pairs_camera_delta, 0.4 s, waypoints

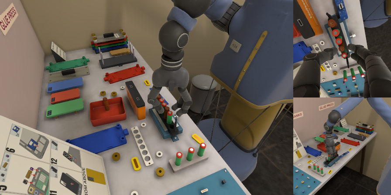R 76 40 607, 3 75 66, 100 0 -4, 34, tips 0 -24 177, 15 25 178, -15 39 178. Camera 530, -2 -75 -66

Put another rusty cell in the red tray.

position x=+0 y=+7 z=+6 rotation rx=-0.3 ry=+0.0 rz=+0.0 grip=+1 thumb thumb_x=+0 thumb_y=-1 thumb_z=-1 index index_x=+0 index_y=+0 index_z=+0 middle middle_x=+0 middle_y=+0 middle_z=+0
